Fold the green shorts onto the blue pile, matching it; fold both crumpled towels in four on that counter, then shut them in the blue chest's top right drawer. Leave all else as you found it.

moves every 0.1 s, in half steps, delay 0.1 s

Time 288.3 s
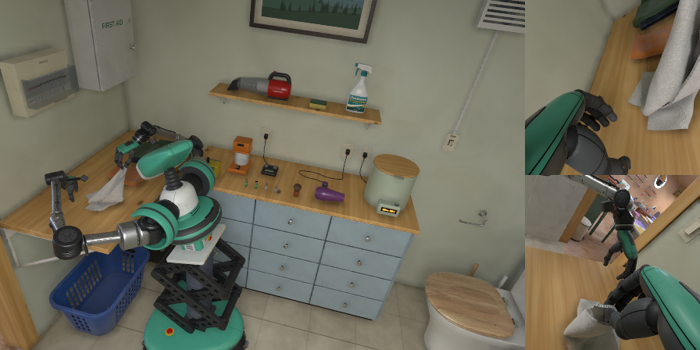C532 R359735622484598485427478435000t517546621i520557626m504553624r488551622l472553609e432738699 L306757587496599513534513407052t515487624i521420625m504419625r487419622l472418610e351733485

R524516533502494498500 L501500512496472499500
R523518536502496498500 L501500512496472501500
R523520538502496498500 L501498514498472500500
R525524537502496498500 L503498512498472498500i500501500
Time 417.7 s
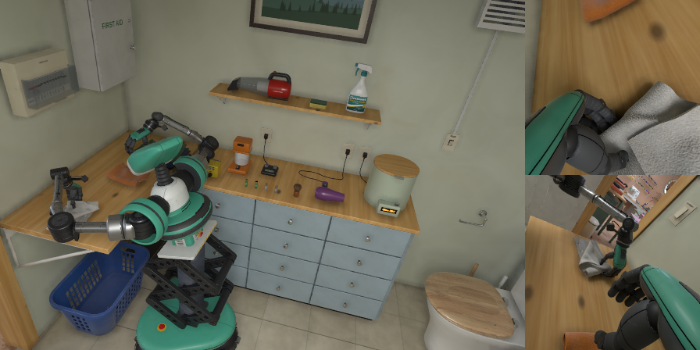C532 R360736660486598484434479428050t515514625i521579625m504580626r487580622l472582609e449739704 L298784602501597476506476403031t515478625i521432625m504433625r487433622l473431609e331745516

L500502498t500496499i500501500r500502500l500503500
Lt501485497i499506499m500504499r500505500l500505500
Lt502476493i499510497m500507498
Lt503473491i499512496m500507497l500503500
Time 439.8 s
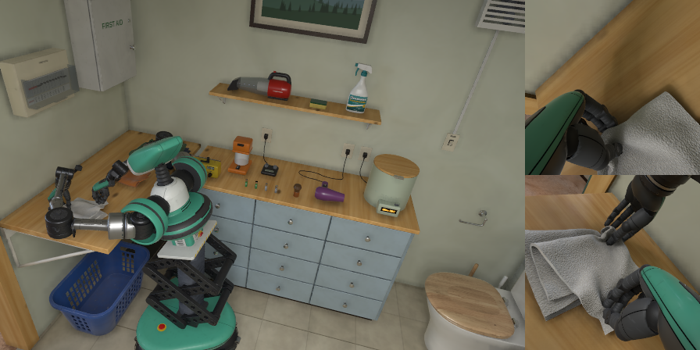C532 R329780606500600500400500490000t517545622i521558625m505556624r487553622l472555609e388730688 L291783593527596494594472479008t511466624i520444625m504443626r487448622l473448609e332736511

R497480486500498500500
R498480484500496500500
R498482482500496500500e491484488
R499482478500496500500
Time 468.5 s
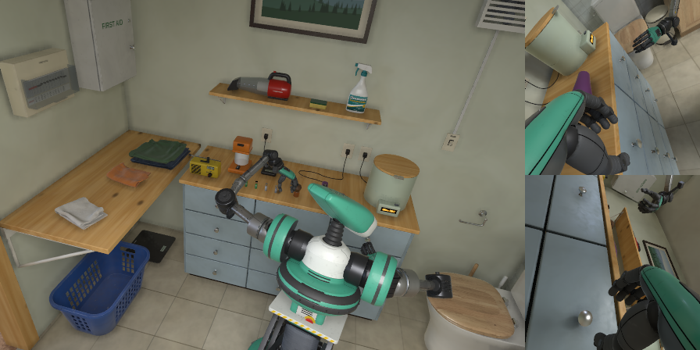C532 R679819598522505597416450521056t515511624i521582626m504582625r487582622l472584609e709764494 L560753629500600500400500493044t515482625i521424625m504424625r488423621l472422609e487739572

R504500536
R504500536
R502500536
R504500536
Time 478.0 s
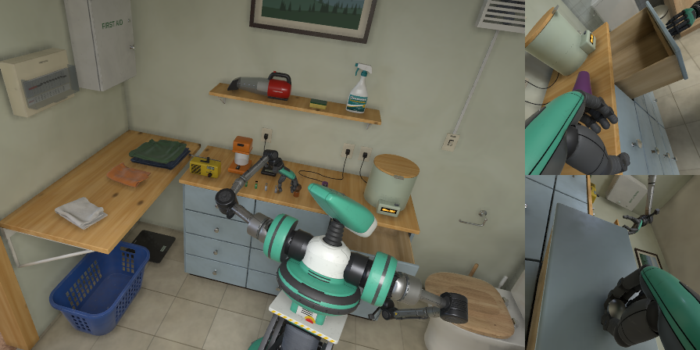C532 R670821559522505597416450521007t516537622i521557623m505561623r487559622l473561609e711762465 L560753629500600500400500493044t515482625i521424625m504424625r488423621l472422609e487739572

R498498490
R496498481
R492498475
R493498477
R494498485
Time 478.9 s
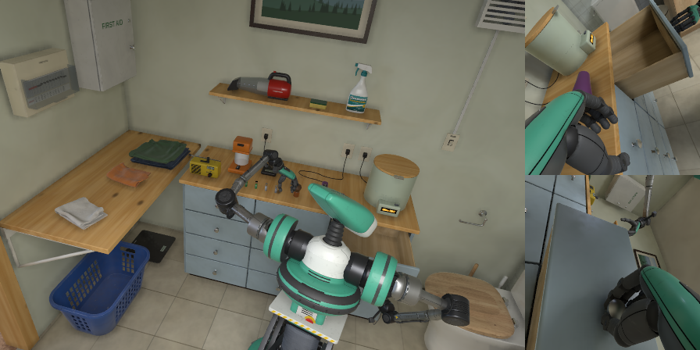C532 R669821554522505597416450521007t516537622i521557623m505561623r487559622l473561609e711761462 L560753629500600500400500493044t515482625i521424625m504424625r488423621l472422609e487739572

R496500481
R492500475
R493498477
R494498485
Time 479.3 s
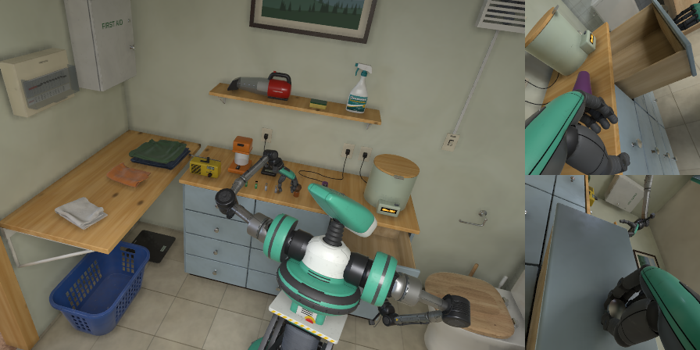C532 R668821549522505597416450521007t516537622i521557623m505561623r487559622l473561609e711761459 L560753629500600500400500493044t515482625i521424625m504424625r488423621l472422609e487739572

hold
hold
R498498490
R496498482
R493500479e495498479
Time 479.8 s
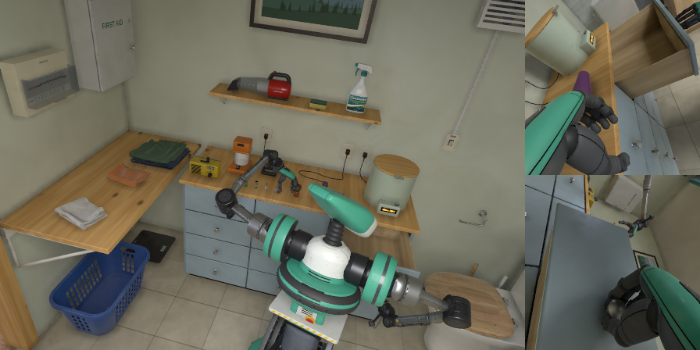C532 R667821547522505598416450521007t516537622i521557623m505561623r487559622l473561609e711760458 L560754629500600500400500493044t515482625i521424625m504424625r488423621l472422609e487739572

R494500481
R497498486
hold
hold
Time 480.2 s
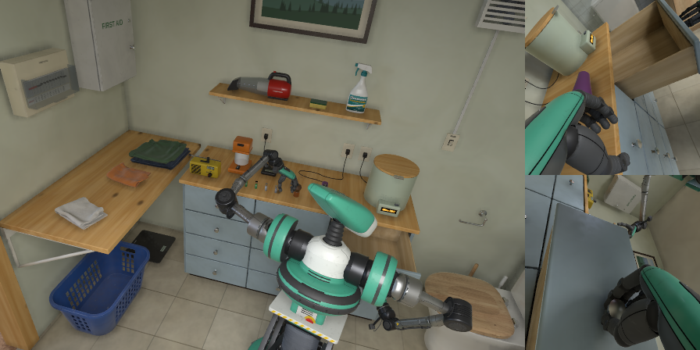C532 R667821545522505598416450521007t516537622i521557623m505561623r487559622l473561609e710760456 L560754629500600500400500493044t515482625i521424625m504424625r488423621l472422609e487739572

hold
R496500491
R494500483
R493498479
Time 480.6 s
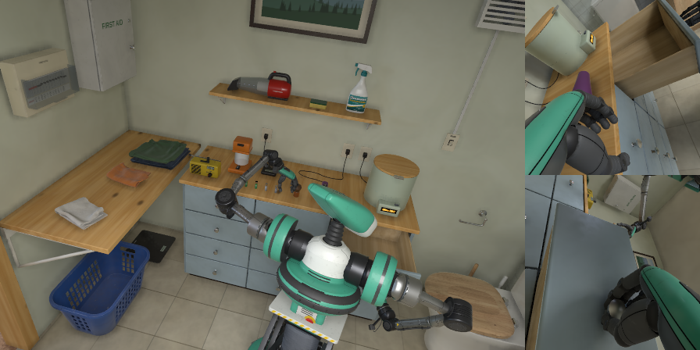C532 R666821543522504597416450521007t516537622i521557623m505561623r487559622l473561609e710760455 L560753629500600500400500493044t515482625i521424625m504424625r488423621l472422609e487739572

R496498481
R497498486
hold
hold
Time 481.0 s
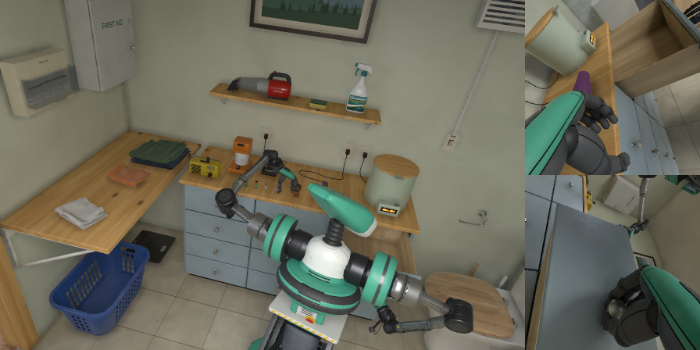C532 R666821541522505598416450521007t516537622i521557623m505561623r487559622l473561609e710759454 L560753629500600500400500493044t515482625i521424625m504424625r488423621l472422609e487739572

hold
R496500491
R494500485
R496498481
R492498475
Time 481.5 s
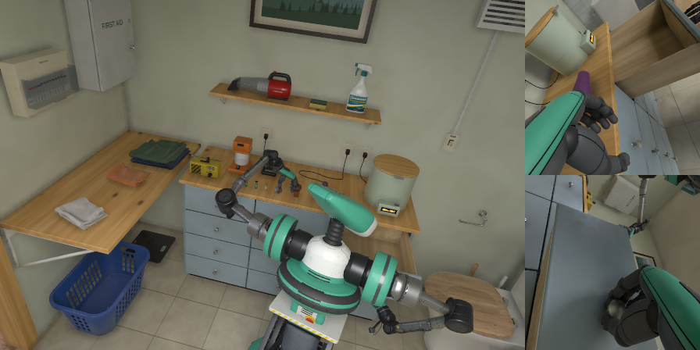C532 R666821540522505597416450521007t516537622i521558624m505561623r487559622l473561609e710759453 L560754629500600500400500493044t515482625i521424625m504424625r488423621l472422609e487739572

R492498475t503527487m499494499
hold
hold
R495498489
R497498497
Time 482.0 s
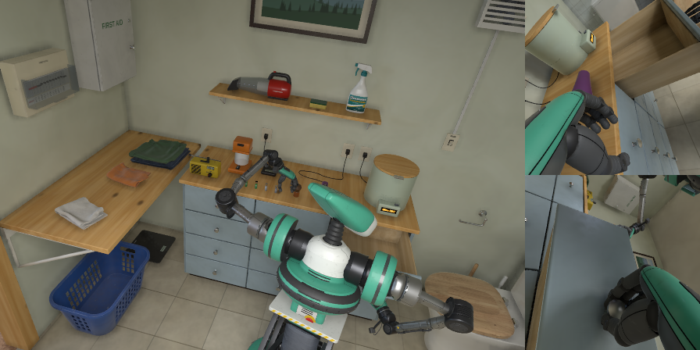C532 R666821540522505597416450522008t516537623i521559624m504560623r487559622l473561609e710759453 L560754629500600500400500493044t515482625i521424625m504424625r488423621l472422609e487739572

R498498502
R501498504
R501498504
Rt503525488i500489496m501496500
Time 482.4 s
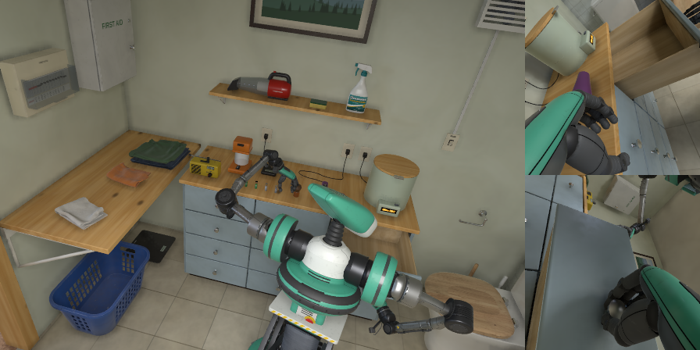C532 R666821541522504598416450521007t516537622i521558624m504561622r487559622l473561609e710760453 L560753628500600500400500493044t515482625i521424625m504424625r488423621l472422609e487739572

Rt503521490i500492497m501497500
R498498502t502515494i500494498m500498500
Rt500505498i499498499m500499500
Rt499499500i499501500m499500500r500501500l500501500
R498498502t500499500i499502500m500502500r500502500l500502500
R498498502t500499500i500503500m500503500r500503500l500503500
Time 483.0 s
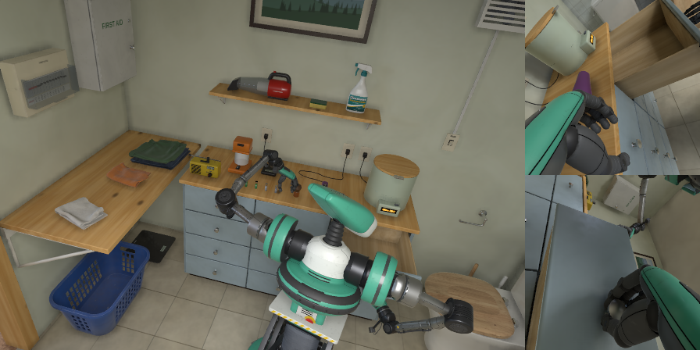C532 R666821541522505597416450521010t516535623i520558623m504561622r487560622l473562609e710760454 L560753629500600500400500493044t515482625i521424625m504424625r488423621l472422609e487739572

Rt500498500i500503500r500503500l500503500
Rt500497500i500504500m500503500r500504500l500504500
Rt499491501i500509502m500504502r500508500l500508500
R498498502t499489501i501511502m500504502
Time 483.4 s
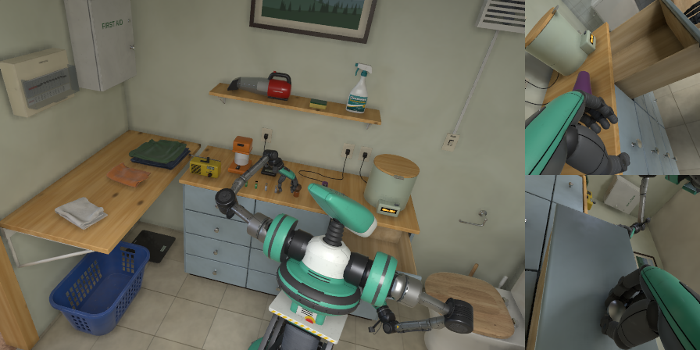C532 R665820541522505597416450521015t516533622i520561623m504564622r487564622l473566609e710759454 L560753629500600500400500493044t515482625i521424625m504424625r488423621l472422609e487739572

Rt499489502i501512503m500504502
Rt500495501i501512502m500506502r500503500l500504500
Rt500498500i500512501m500506501r500503500l500504500
Ri500510500
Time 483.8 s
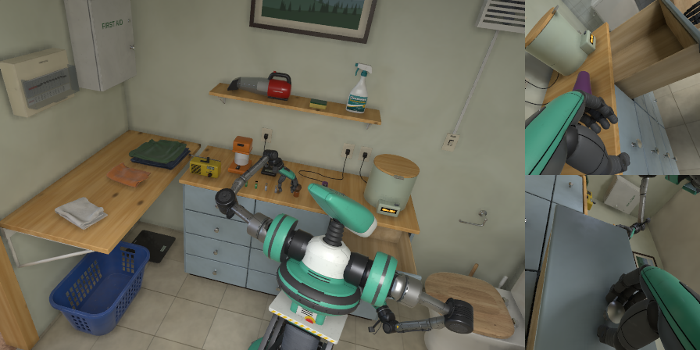C532 R665820541522505597416450521035t515521624i521573626m504570625r487571622l473573609e710759453 L560753629500600500400500493044t515482625i521424625m504424625r488423621l472422609e487739572

hold
Rt500496501i500506500m500506501r500504500l500504500
hold
R500500500t500496501i500505500m500508501r500504500l500504500
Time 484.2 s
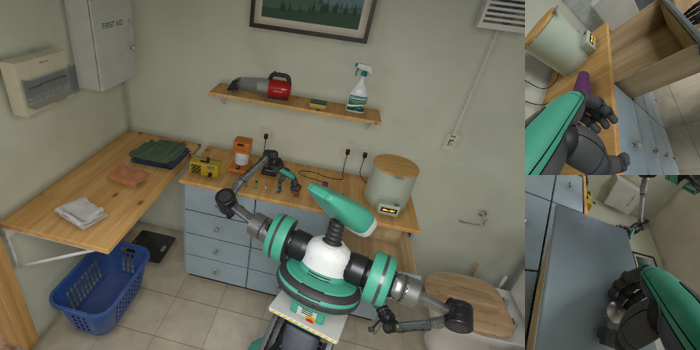C532 R665820541522505597416450521043t515519624i521582626m504573625r487575622l473577609e710759453 L560753629500600500400500493044t515482625i521424625m504424625r488423621l472422609e487739572

R498498500t500496500m500510501r500504500l500504500
R498498498i500498500m500509500
R498498492i500495500r500503500
R494498485t501498500l500501500
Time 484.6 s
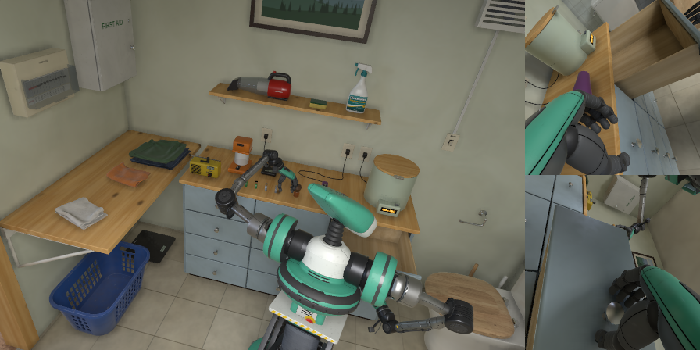C532 R665820540522505597416450521053t514515625i521582626m504584625r487580622l473582610e710759453 L560753629500600500400500493044t515482625i521424625m504424625r488423621l472422609e487739572

R492498475m500497500
R490498465
R486496458
R486494456m500498500
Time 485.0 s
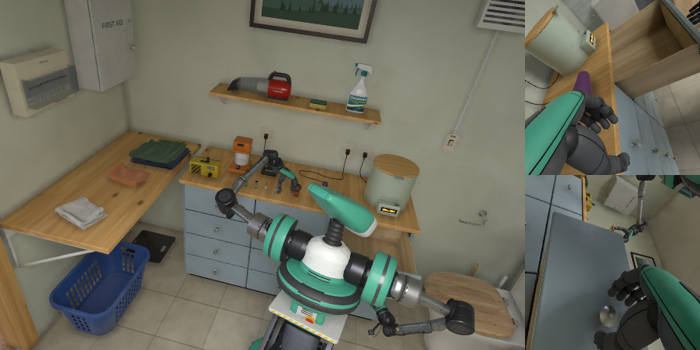C532 R663819533522505597416450522052t515514625i521580626m504581625r487580622l473582610e709757450 L560753629500600500400500493044t515482625i521424625m504424625r488423621l472422609e487739572

R491496471m500499500
R498500490
hold
hold
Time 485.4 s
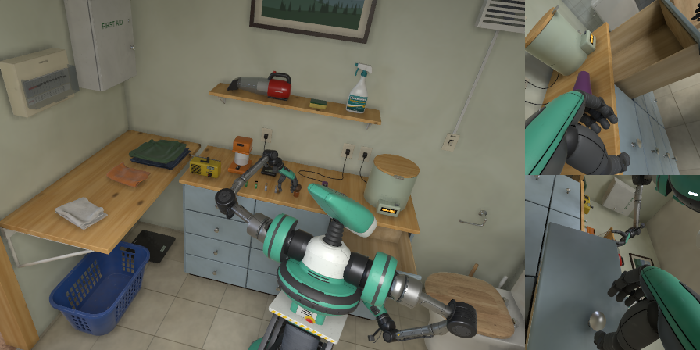C532 R661819529522505597416450522052t515514625i521580626m504581625r487580622l473582610e708757448 L560753629500600500400500493044t515482625i521424625m504424625r488423621l472422609e487739572

hold
B498504505
B493510513
R496498501500500498500 B488518521
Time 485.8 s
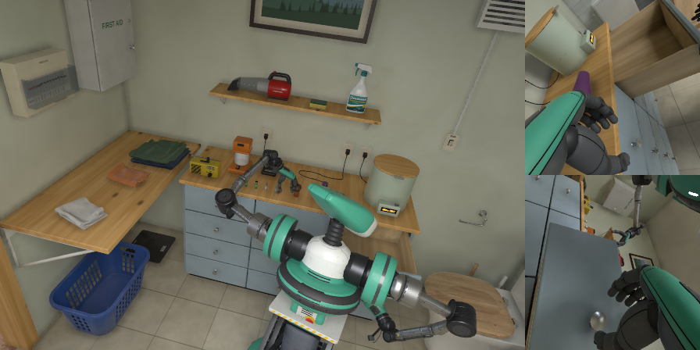C532 R659820531520505598416449520052t515513625i521580626m504581625r487580622l473582610e707757450 L556753628500600500400500491044t515482625i521424625m504424625r488423621l472422609e483739570

R494496499 B484525529
B480530536
B476535542
B474539547
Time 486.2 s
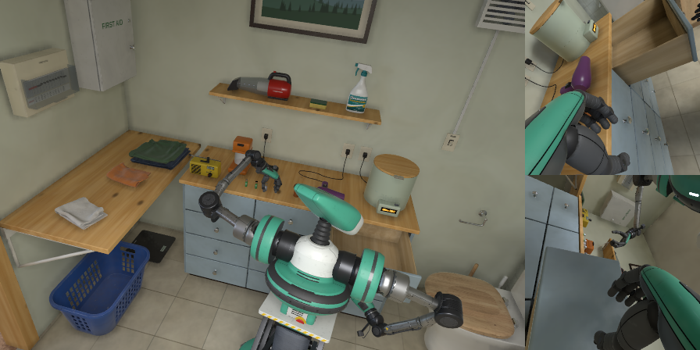C532 R641819536511505599414450513052t515513625i521580626m504581625r487580622l473582610e694757461 L529754624500600500402500482044t515482625i521424625m504424625r488423621l472422609e459739557

B472541550
B471542551
B471541550
B472539548
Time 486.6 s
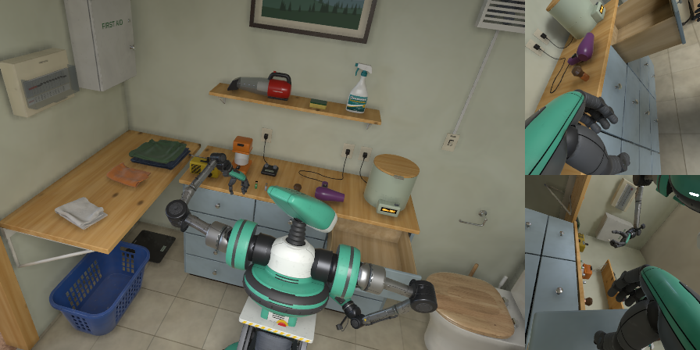C532 R610819541496505600413450499052t515513625i521580626m504581625r487580622l473582610e674757475 L486754611500600500405500468044t515482625i521424625m504424625r488423621l472422609e427739534

B475537545
B478533539
B482528533
B486521525
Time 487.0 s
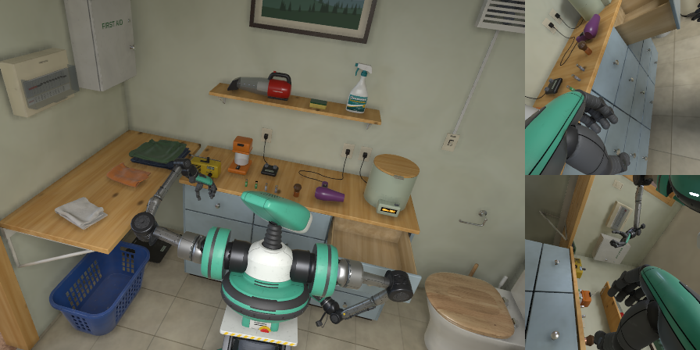C532 R581819541483505598414450487052t515513625i521580626m504581625r487580622l473582610e656757484 L449754593501600500411501455044t515482625i521424625m504424625r488423621l472422609e404739512

B491514517
hold
hold
hold
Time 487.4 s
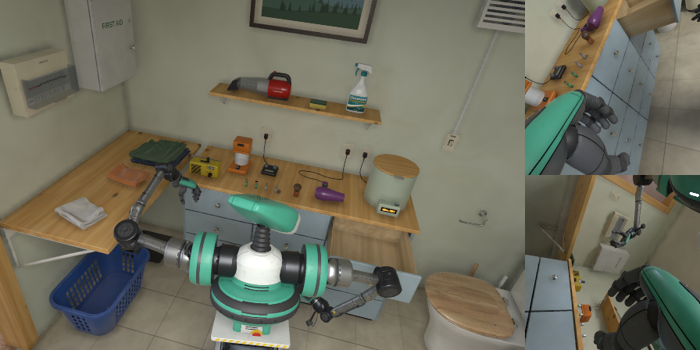C532 R575819540480505598415450485052t515513625i521580626m504581625r487580622l473582610e652757486 L441753588501600501412501452044t515482625i521424625m504424625r488423621l472422609e399739506

hold
hold
hold
hold
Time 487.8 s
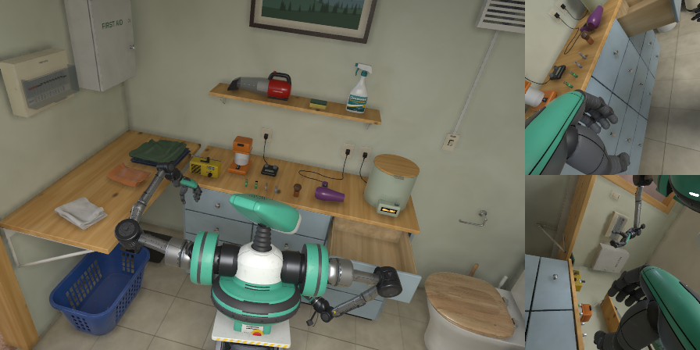C532 R575819540479505598415450485052t515513625i521580626m504581625r487580622l473582610e652757486 L442753588500600500412500452044t515482625i521424625m504424625r488423621l472422609e399739506

hold
R502490534491506504500l500501500 L510498500500494500500t500501500l500499500
R501482567483512508500t500499500i500501500r500501500 L520498499500490500500i500499500m500499500r500499500
R501478578479514509500 L524500499498488500500
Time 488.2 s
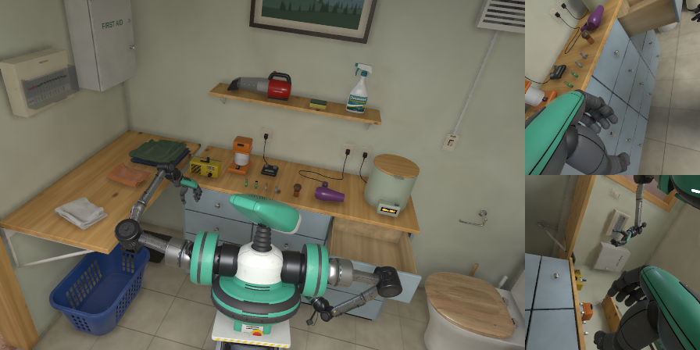C532 R576818548484511598416447492052t515513625i521580626m504581625r487581622l472583610e652756486 L444753588500600500414500449045t515483625i521424625m504424625r488423621l472421609e399739506

R503478575479514509500 L527500500498488500500
R504476573479514509500 L527498500500488500500
R503476567479514509500m500501500 L524498499498488500500l500499500
R504474561479514509500 L524498499498488502500
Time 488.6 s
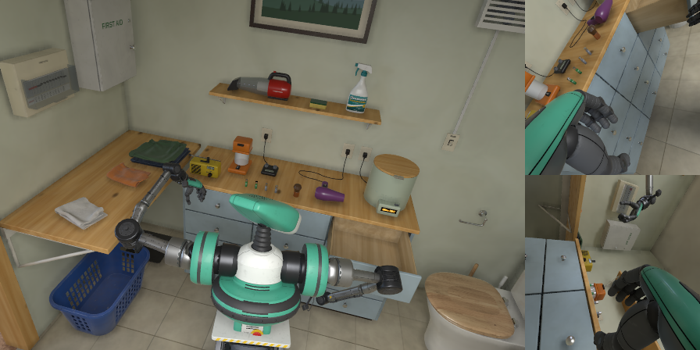C532 R577813564493525596419442509053t515513625i521581626m504581625r487581622l472583610e653754486 L450753588500600499419499441046t515483625i521423625m504423625r488423621l472421609e399739507

R507474556479516509500 L524500499500488502500t500501500i500499500m500499500r500499500
R508472554479516509500 L524500499500488500500
R510470551479514509500 L524498499498488500500
R509470549479514509500 L525498500498488500500
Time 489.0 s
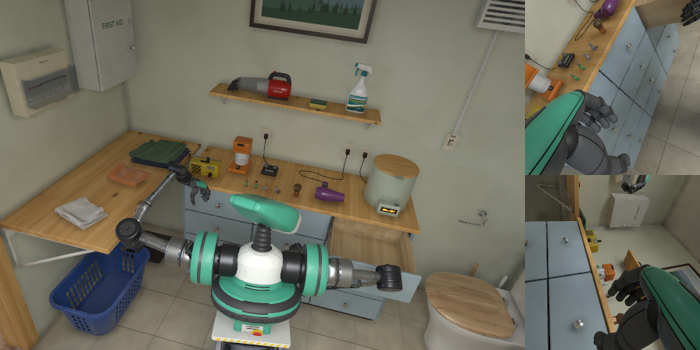C532 R579808576501540592425440527053t515513625i521581626m504581625r487581622l472583610e653752487 L455753588499600498425498434047t515484625i521422625m504422625r488422621l472420609e400738508

R509470549479514509500r500501500l500501500 L527498500500488500500t500501500r500499500l500499500
R509468547481514508500 L525498500500488500500
R508468545481514508500 L524498499498488500500i500499500m500499500
R507468541479514509500 L524500499498488500500
